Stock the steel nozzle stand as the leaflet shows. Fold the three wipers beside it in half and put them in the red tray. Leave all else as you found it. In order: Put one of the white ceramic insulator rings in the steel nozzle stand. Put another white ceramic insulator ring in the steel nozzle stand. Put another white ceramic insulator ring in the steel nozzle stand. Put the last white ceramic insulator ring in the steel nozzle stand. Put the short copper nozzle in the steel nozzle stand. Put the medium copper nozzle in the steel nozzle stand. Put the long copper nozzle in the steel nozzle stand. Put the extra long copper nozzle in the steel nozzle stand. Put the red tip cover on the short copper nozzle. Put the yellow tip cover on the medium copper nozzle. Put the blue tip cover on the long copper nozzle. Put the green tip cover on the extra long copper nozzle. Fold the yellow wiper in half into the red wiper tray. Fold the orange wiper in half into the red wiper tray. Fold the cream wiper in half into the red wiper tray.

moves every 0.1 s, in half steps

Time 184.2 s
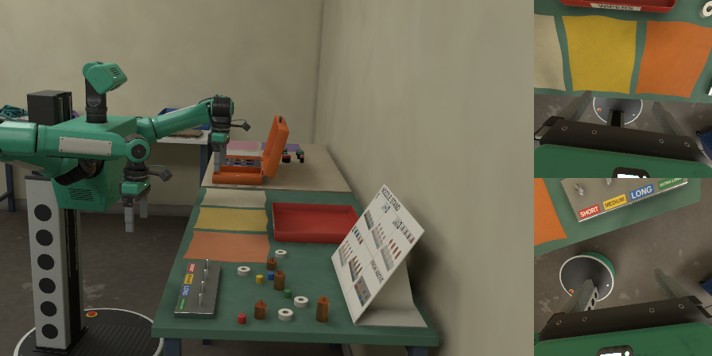C515 R413634611501600501491501400110e324569581 L461620729500600500491500400110e451579821

R498498501 L499498503
L497498504
L496500505 B501499500
R497498504 L494498506 B502498500
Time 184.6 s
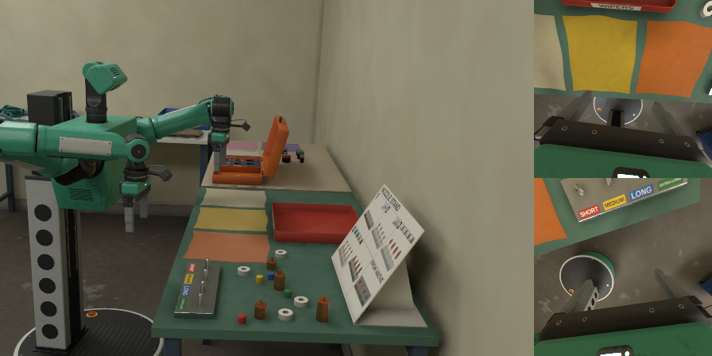C515 R413634611501600501490501400110e324569581 L461620729500600500491500400110e451579821

L494498506 B503497500
L493498508 B503497500
L491500512 B504496500
L487498514 B505495500
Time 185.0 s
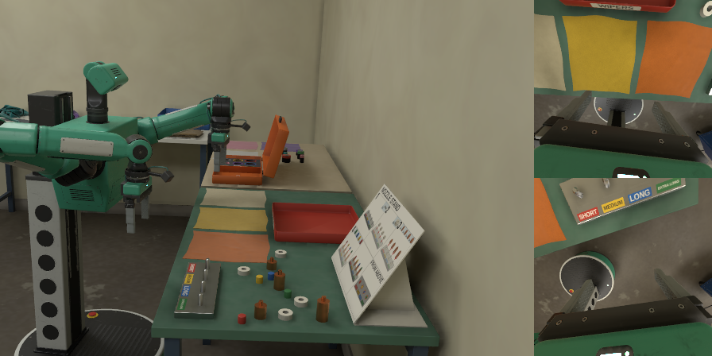C515 R415634610501600501490501400110e326569579 L461620729500600500491500400110e452579821

L488498516 B506494500
L488500516 B506494500
L485500518 B507493500
L483498519 B508492500
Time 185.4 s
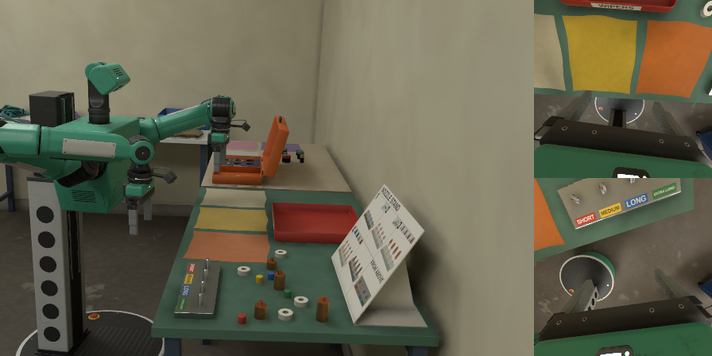C515 R417634606501600501490501400110e328569576 L461621729500600500491500400110e454579821

L482498521 B509491500
L482498521 B509491500
L481498524 B509491500
L481498524 B510490500
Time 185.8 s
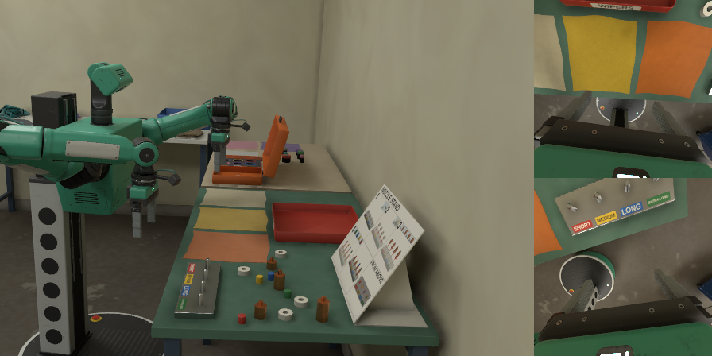C515 R421635602501600501490501400110e332569572 L461620729500600500491500400110e455580821

L478498526 B511489500
L480500525 B511489500
L480500525 B511489500
L477498529 B511489500
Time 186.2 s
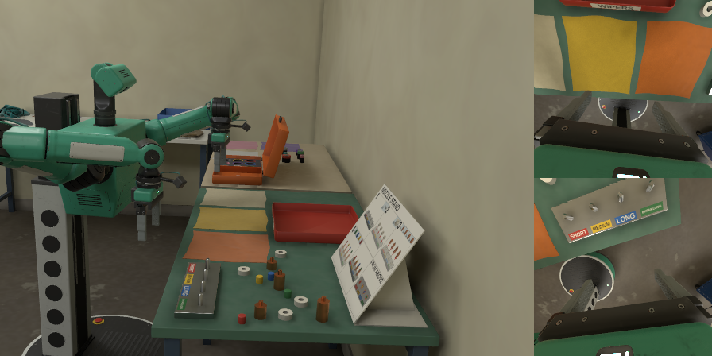C515 R425635597501600501490501400110e336569567 L461620729500600500491500400110e458580821

L475498530 B512488500
L476500527e486496524 B512488500
L479498528 B512488500
L477498529 B512488500
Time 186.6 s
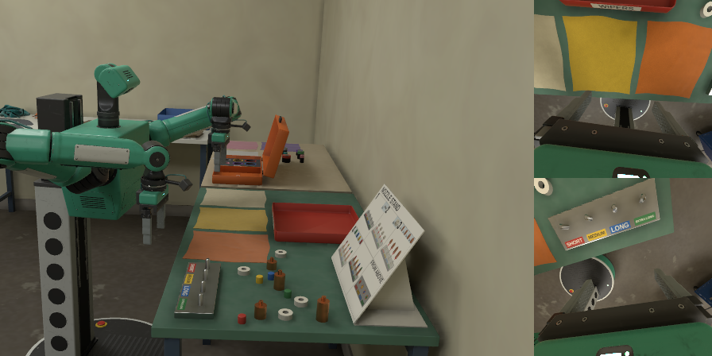C515 R430635591501600501490501400110e341570561 L461620729500600500491500400110e459580821

L475498530 B512488500
L477498529 B512488500
R498498501 L478500526 B512488500
L476500527 B512488500
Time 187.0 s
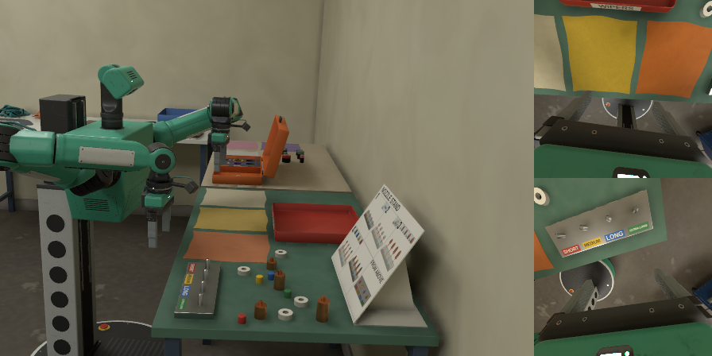C515 R434634585501600501490501400110e345569555 L461620729500600500491500400110e461580821

L479500528 B511489500
L478498526 B511489500
L478498526 B511489500
L481500524 B511489500
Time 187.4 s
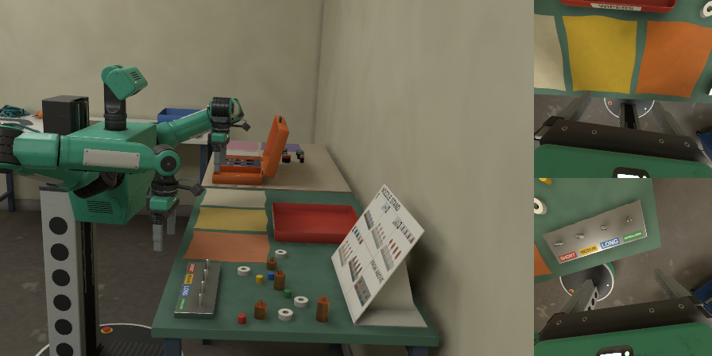C515 R439634580501600501490501400110e350569550 L461620729500600500491500400110e462581821

L483500523 B510490500
L480498522 B509491500
L480498522 B509491500
L482500521 B508492500
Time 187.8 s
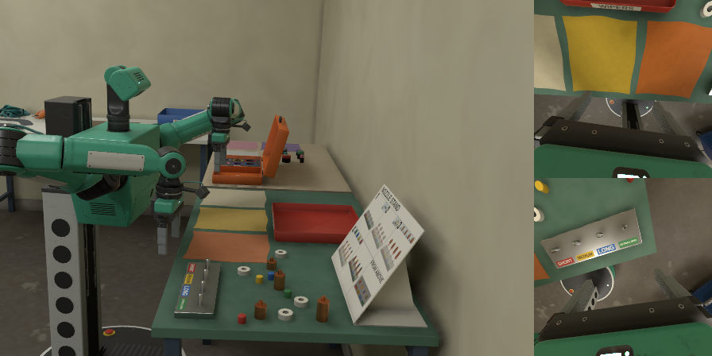C515 R442634576501600501490501400110e353570545 L461620729500600500491500400110e463582820

L485500518e486500517 B508492500
L486498517e486496512 B507493500
L488498516 B506494500
L489500513 B505495500
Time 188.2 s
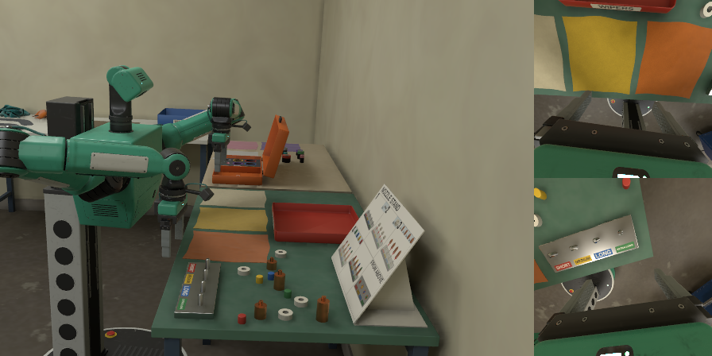C515 R445635572501600501490501400110e356569542 L462620729500600500491500400110e462582821

L489500513 B505495500
L490498510 B504496500
L493498508 B503497500
L495498507 B502498500
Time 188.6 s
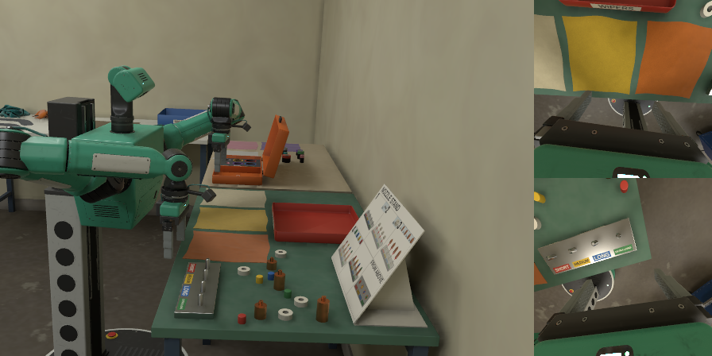C515 R446635570501600501490501400110e358569540 L461620729499600500491500400110e463582820

B502498500
hold
L498500501
hold
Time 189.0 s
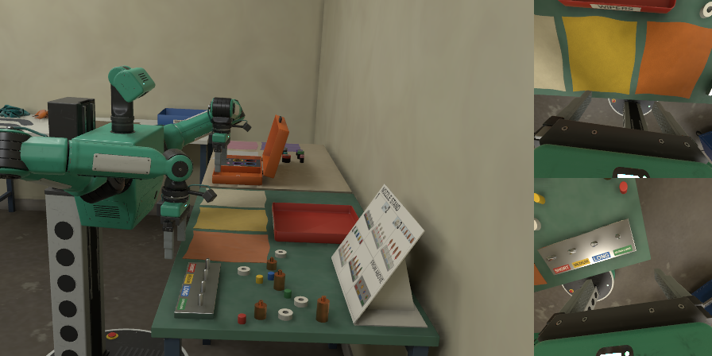C515 R447635570501600501490501400110e358569539 L462620729499600500491500400110e463583820

hold
hold
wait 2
R498500501502502499500
R499504503503508498500e502514495
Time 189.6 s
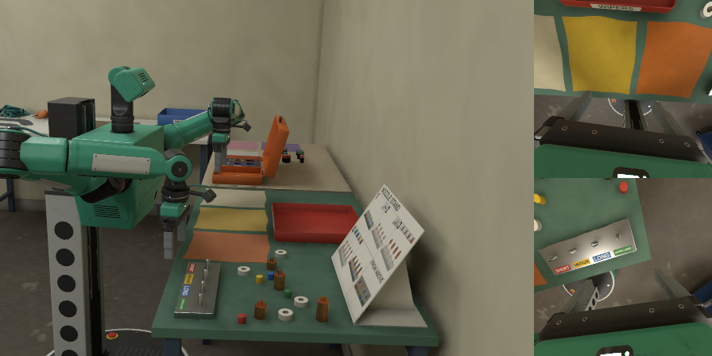C515 R447635570501600502489502401110e358570540 L462620729499600500491500400110e463583820

R501508502504514500500e502526487
R504510503506518499500e503536485
R506514503510522497500e502546483
R509520509512528498500e507554480
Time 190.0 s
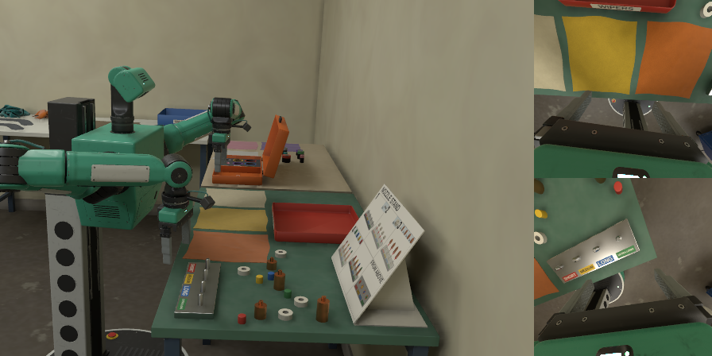C515 R448638571503600508474508404110e358577537 L462620729499600500491500400110e463583820

R512522514514532501500e515562478
R517524518515534503500e521570477
R523528524517536502500e527578478
R528528530516536505500e537578480
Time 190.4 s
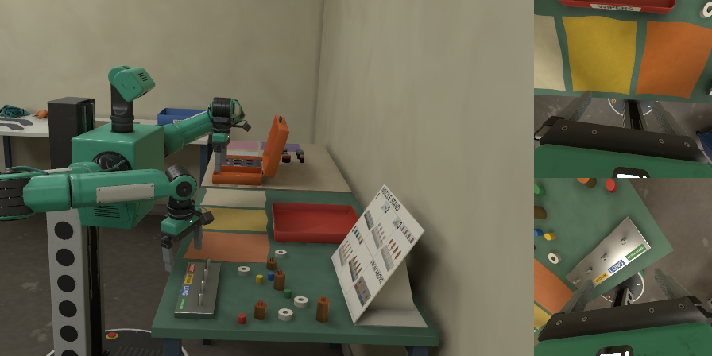C515 R453644575504598519450519416110e362591532 L462620729499600500491500400110e463582820

R533526539516536507500e552576482
R540524547517536509500e563574485
R544522554515536510500e570570490
R547518563511534512500e584564494 Le500500500
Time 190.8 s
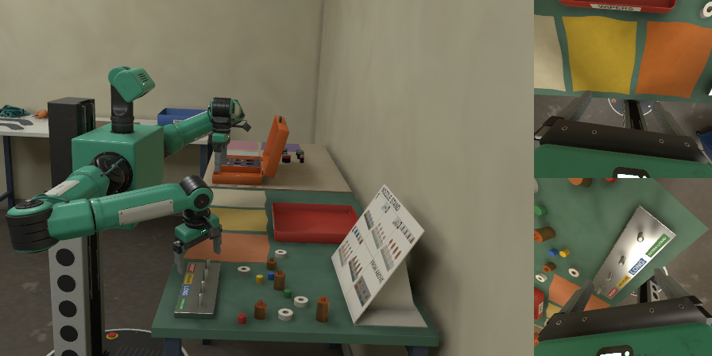C515 R462650585503595530428523435110e374607529 L462620729499600500491500400110e463583820

R547512568508532514500e595552502
R550506577504534516500e610540507
R551502579500530516500e610528512
R544496574496528514500e601512517
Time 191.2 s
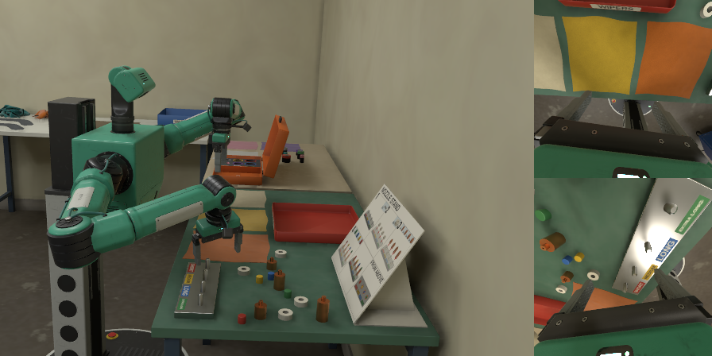C515 R473651601499595531413514453110e395616530 L462620729499600500491500400110e463582820

R540492572493528513500e603502525
R537490571488528511500e602488528
R534486566484526509500e598474532
R530484559483524507500e588466534
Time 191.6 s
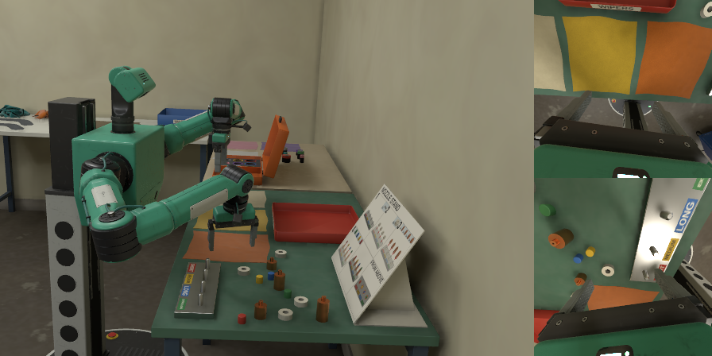C515 R481649616496597522404503471110e417613536 L462620729499600500491500400110e463583820

R525482553484524504500e580464536
R521484546482522501500e568462535
R519484538481520499500e562460537
R515484531483518498500e551460533
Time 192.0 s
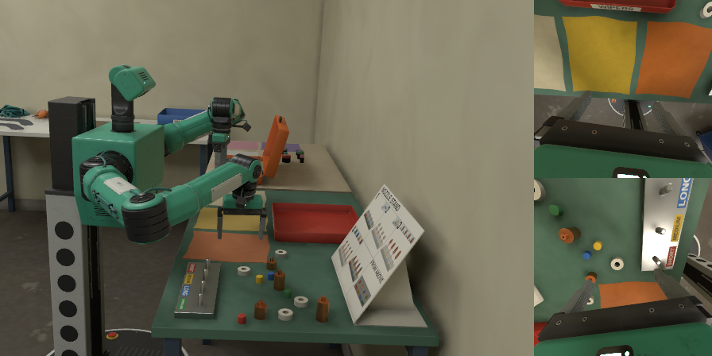C515 R486646625497600509401499487110e432604543 L462621729499600500491500400110e463582820

R512486525486516499500e538462527
R511488519489514497500e530466525
R508490514491512496500e521478518
R503492510494508497500e518486515
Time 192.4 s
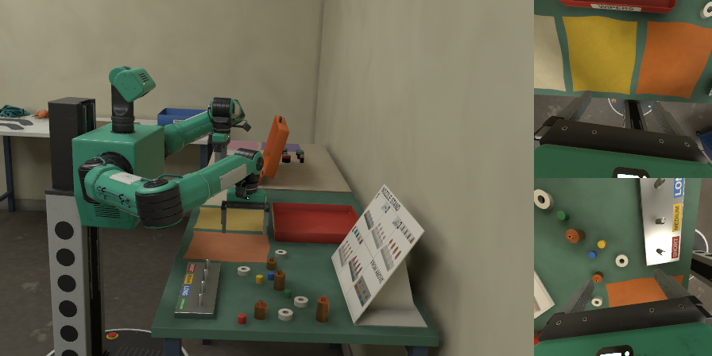C515 R489643629500600501400500497110e439597549 L462620729499600500491500400110e463582820

R500496504e509492509
hold
hold
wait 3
R496496500
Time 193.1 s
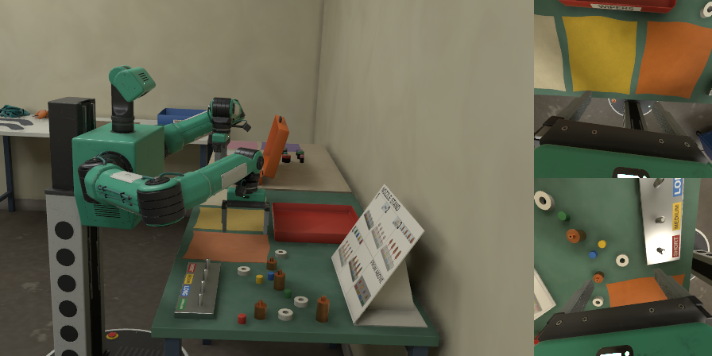C515 R489643630500600500400500498110e440596549 L462620729499600500491500400110e463582820

hold
hold
hold
R498516501500500500489
R499536503500500500473
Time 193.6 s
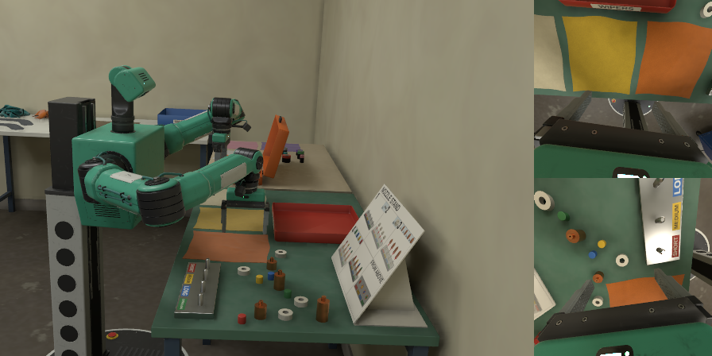C515 R488644630500600500400500498104e440597549 L462620729499600500491500400110e463582820

R502550503
R502558503500500500483
R499562503
R499562503500500500490
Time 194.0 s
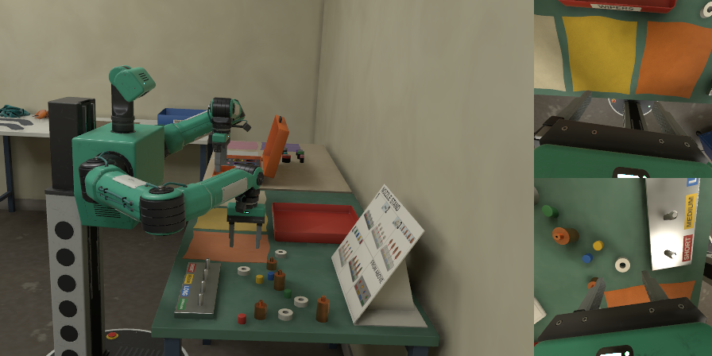C515 R489657630500600500400500498066e441602549 L462620729499600500491500400110e463582820

R500554504
R499542503
R498522501
hold
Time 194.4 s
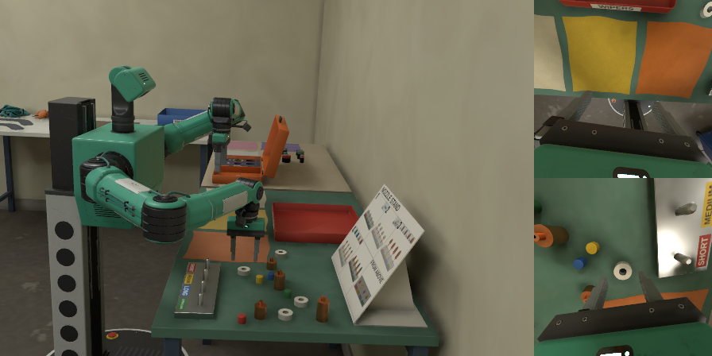C515 R489666631500600500400500498056e442607550 L462621729499600500491500400110e463582820

hold
hold
R500508500500500500497e505500504
R500522500500500500494e504504503
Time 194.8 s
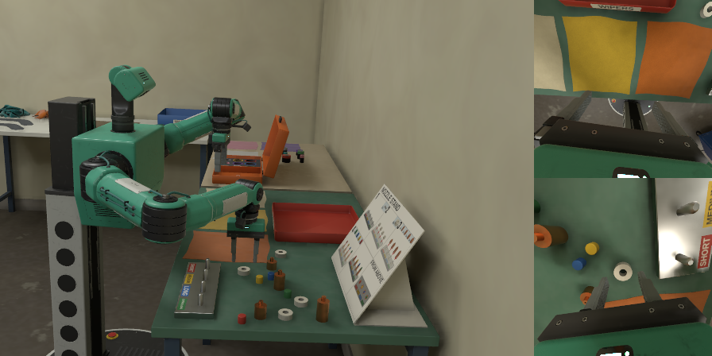C515 R489668631500600500400500498050e442607550 L462620729499600500491500400110e463582820

R498532501
R497534499
R497530499
R499526498
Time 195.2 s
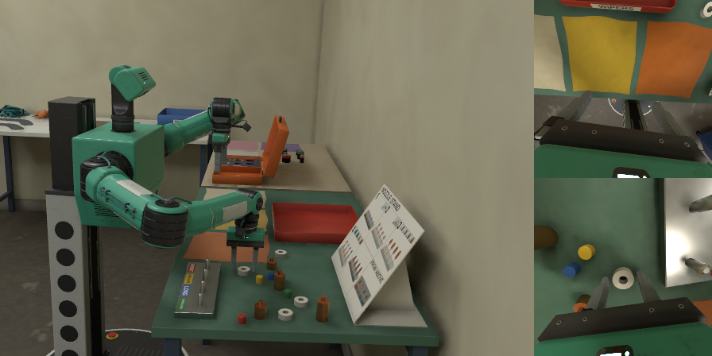C515 R489675631500600500400500498050e442610550 L462620729499600500491500400110e463582820

R497514499
R498504501500500500497
hold
R498498501
R497498499499500498460
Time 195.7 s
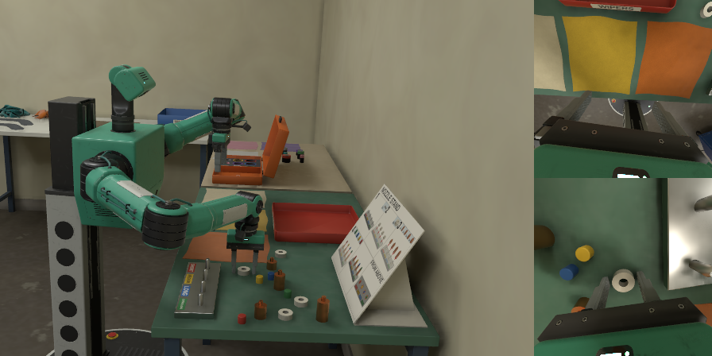C515 R489677631500600500400500498050e442611550 L462620729499600500491500400110e463582820

R497498499499500498460
R498498501500500500460
R498498501500500500460
hold
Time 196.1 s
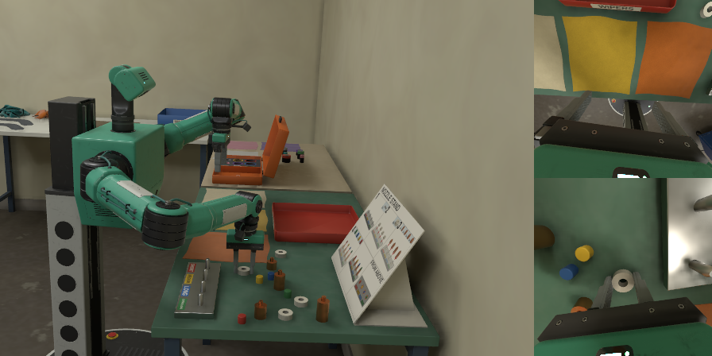C515 R489677631500600500400500498036e442611550 L462620729499600500491500400110e463582820

hold
hold
R497482499
R497464499
R497448499
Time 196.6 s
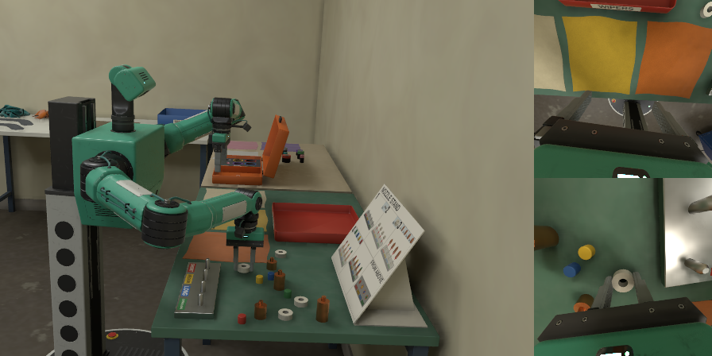C515 R489673631500600500400500498036e441609550 L462620729499600500491500400110e463582820

R496442500
R489436501
R481434499e494470497
R463438495e483470491
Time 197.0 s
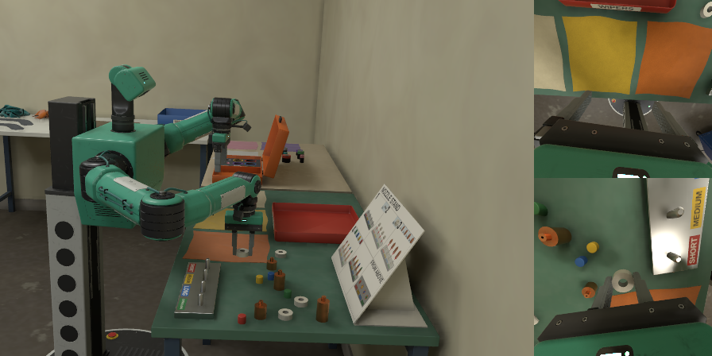C515 R487660631500600500400500498036e440604549 L462620729499600500491500400110e463582820

R446450494e472474483
R435470490
R431482491
R432492490
